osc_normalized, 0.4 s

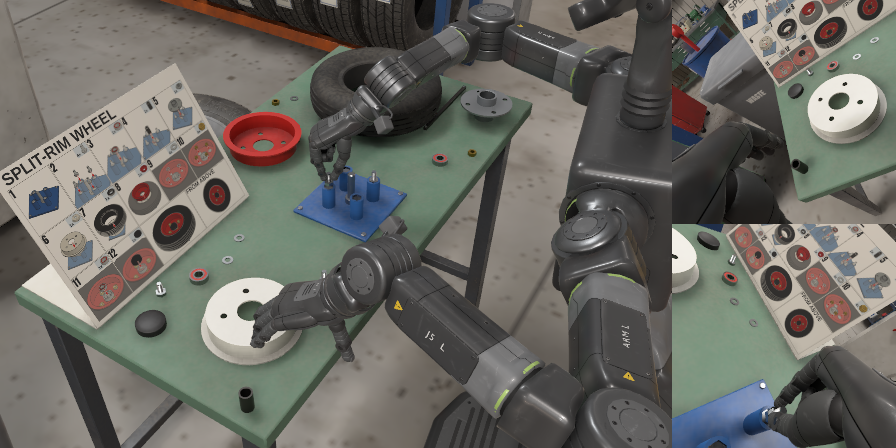R 531 -38 88, 3 2 -100, 90 43 4, 0, tips 15 37 125, 16 56 127, 7 44 68, -10 41 60, -21 40 54. L 371 415 167, 0 0 -100, -100 0 0, 96, tips 15 12 123, 21 -106 124, 4 -106 125, -13 -107 122, -28 -104 102. Base. Camera 92 984 940, 29 -69 -66, -92 -38 0

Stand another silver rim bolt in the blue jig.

[0.001, 0.001, -0.010, 0.007, -0.018, -0.043, 1.00, 0.000, 0.000, 0.000, 0.000, 0.000, 0.000, 0.000, 0.000, 0.000, 0.000, 0.000, 0.000, 0.000, 0.000, 0.000, 0.000, 0.000, 0.000, 0.000, 0.000, 0.000, -1.00, 0.000, 0.000, 0.000, 0.000, 0.000, 0.000, 0.000, 0.000, 0.000, 0.000, 0.000, 0.000, 0.000, 0.000, 0.000, 0.000, 0.000, 0.000]
